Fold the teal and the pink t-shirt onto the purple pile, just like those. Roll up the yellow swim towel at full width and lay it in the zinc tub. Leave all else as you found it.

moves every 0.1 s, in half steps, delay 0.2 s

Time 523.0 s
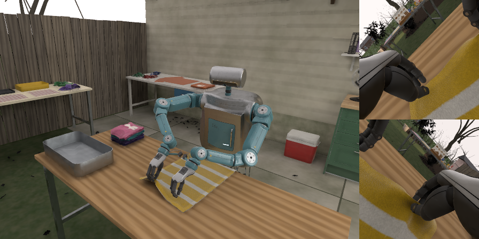C521 R472682512484596478444473422002t516541622i521558624m504558624e476610605 L503682483489599488569516571011t515466624i521440625m504440625e594654523

L495504496506502495500t500502500i500498500m500498500
L495504496504502493500t500507500i500493500m500493500
L497506497504500493500t500502500i500498500m500498500
L498508499504500495500t500507500i500493500m500493500
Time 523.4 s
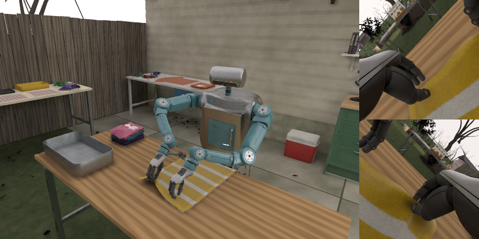C521 R472682512484596478444473422002t516541622i521558624m504558624e476610605 L502683482494600492570510571023t515472624i521434625m504434625e591651522

L496508499504500495500t500502500i500498500m501498500
L497508497504500495500t500507500i500494500m501494500
L499510498504500495500t500502500i500498500m500499500
L499510498504500495500t500507500i500493500m500494500
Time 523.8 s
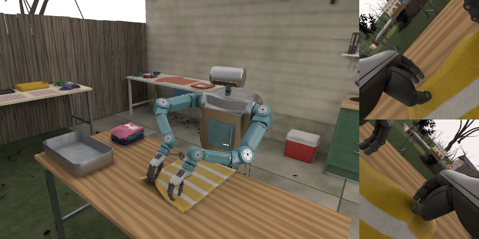C521 R472682512484596478444473422002t516541622i521558624m504558624e476610605 L502685482498600494570505571032t515476624i521429625m504429625e589649523

L498512499502500494500t500502500i500498500m500498500
L498516499501500496500t500506500i500495500m500494500
L498522499501500496500
L501520498m500497500
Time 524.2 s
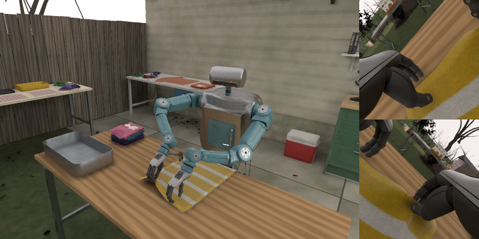C521 R472682512484596478444473422002t516541622i521558624m504558624e476610605 L501687482502600496570501571043t515482624i521424625m504424625e587648523

L500514500
hold
L500504500
hold
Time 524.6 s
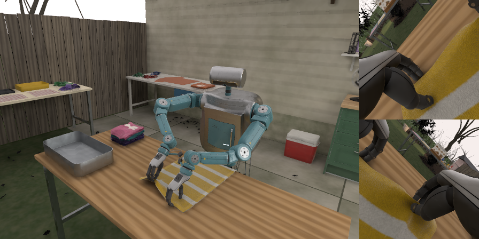C521 R472682512484596478444473422002t516541622i521558624m504558624e476610605 L501690481503600497570500571049t515485624i521421625m504421625e586648524

Lt501501500
hold
Lt501497500i500502500m500501500
Lt501491500i500505500m500503500
Lt501485498i500509499m500505499
Lt501485498i500509499m500505499
Lt501487498i500508499m500505499
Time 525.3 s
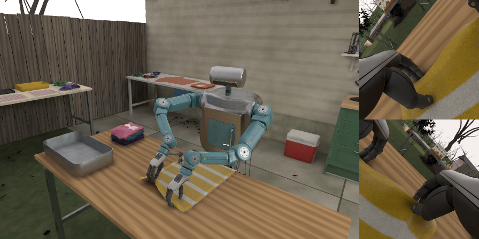C521 R472682512484596478444473422002t516541622i521558624m504558624e476610605 L501691481503600497570500571036t515477624i521428625m504425625e586648524

L500502500500500500500t500495500i500503500m500504500
Lm500502500
Lt500504501i500497501m500500501
Lt500508501i500495501m500498501
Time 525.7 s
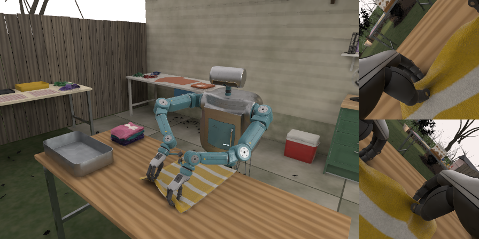C521 R472682512484596478444473422002t516541622i521558624m504558624e476610605 L501691481503600497570500571025t516470623i521432625m504429624e586648524

Lt500509501i500495501
Lt500509501
Lt500508501
Lt500507501
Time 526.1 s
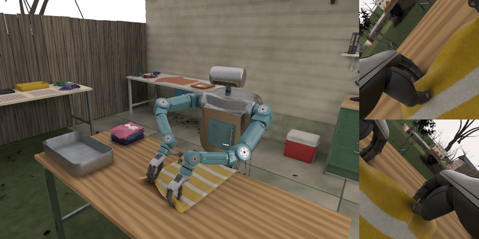C521 R472682512484596478444473422002t516541622i521558624m504558624e476610605 L501691481503600497570500571035t515477624i521427626m504427625e586648524

Lt500506501
Lt500498500i500503500m500501500
Lt501492499i500506499m500502499
Lt501486498i500508498m500504499
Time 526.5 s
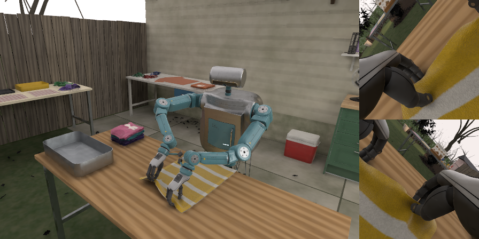C521 R472682512484596478444473422002t516541622i521558624m504558624e476610605 L501691481503600497570500571039t515481625i521428626m504427625e586648524

Lt501486497i500507498m500504499
Lt501487497i500507498m500505499
Lt501492498
Lt501493499i500505500m500504500
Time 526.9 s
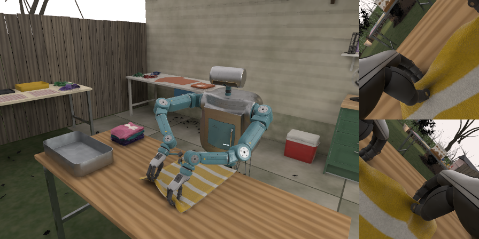C521 R472682512484596478444473422002t516541622i521558624m504558624e476610605 L501691481504600497570499571019t516467622i521437624m504432624e586648524

L502500501
Lt500494499i499504500m500503500
Lt500495499m500503500
Lt500499500i500502500
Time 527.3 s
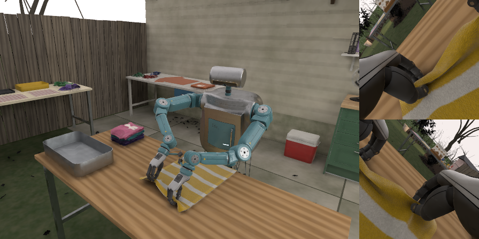C521 R472682512484596478444473422002t516541622i521558624m504558624e476610605 L502691482503600497570500571010t516463622i521440624m504436624e586648524

Lt500498500i500503500
Lt500499500i500502500
Lt500494498i500506498m500503499
Lt500491497i500507497m500504499
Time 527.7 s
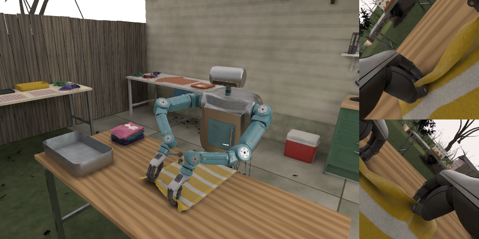C521 R472682512484596478444473422002t516541622i521558624m504558624e476610605 L502691482503600497570500571010t516464623i521440625m504437624e586648524

hold
Lt501491497
Li499506499
Lm500502500
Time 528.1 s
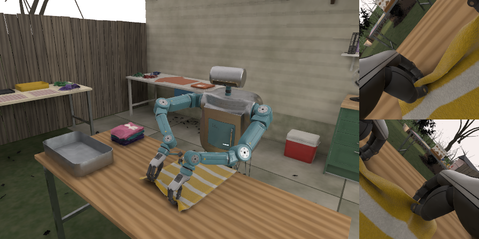C521 R472682512484596478444473422002t516541622i521558624m504558624e476610605 L502691482503600497570500571007t514462622i521442624m504440624e586648524

hold
Lt502491498i500507498m500502500
Lm500502499
L502500501t503491497m500502499
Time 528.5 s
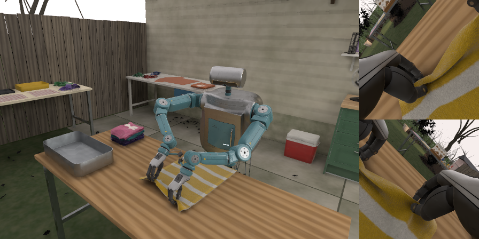C521 R472682512484596478444473422002t516541622i521558624m504558624e476610605 L502691482503600497570500571005t514462622i521443624m504441624e586648524

Lt503490497i500507497m500503499
L500502500
hold
hold
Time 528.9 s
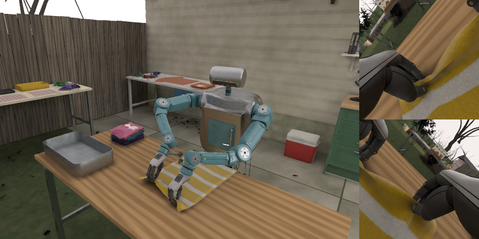C521 R472682512484596478444473422002t516541622i521558624m504558624e476610605 L502691482503600497570500571003t514460622i521444624m504441624e586648524

Li499507498
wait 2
R499500498 L500498500499500502500i499508497m500504499
R495500494498500501500 L499496498496500505500
R494502492 L497496495491500510500t503490497
R491504489498500501500 L497492495488500513500
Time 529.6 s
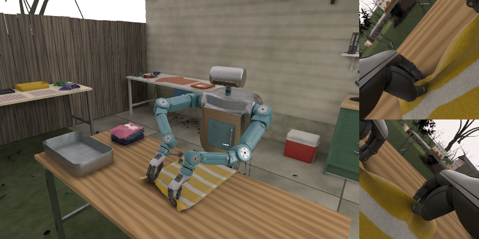C521 R472682511483596478444472422002t516541622i521558624m504558624e476611605 L502690482502600496570502571003t514461622i521444624m504442624e587649524

R489504486495500503500 L497490495487500515500
R489504486493500504500 L497490495487500517500
R488502486493498504500 L498492493487500517500t503489496
R486502485494498505500 L496492493487500517500
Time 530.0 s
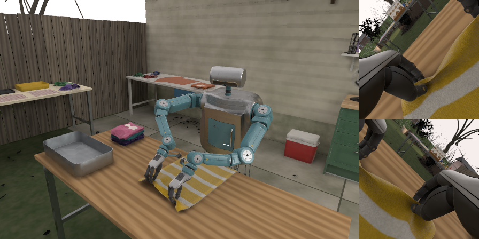C521 R470683509482595475444469423002t516541622i521558624m504558624e477613604 L501689480491599487569515570003t514460623i521444625m504441625e592654524

R484504483492500506500 L496494493487502517500
R484504483492498506500 L497496491484502518500
R486502483490498505500 L496496493485504516500
R489502488490498505500 L497496495487504515500
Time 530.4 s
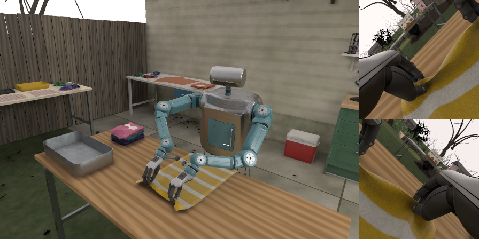C521 R467683505478593470447463424002t516541622i521558624m504558624e478616603 L499687478479595477567531567003t514460622i521443625m504441625e596658525

R495500494492498506500 L499494498488502513500
R499496502492498506500t500507498 L502494501490500512500
R505494510492498506500e491500510 L505492506491500510500
R510490515492498506500 L510492509491500508500
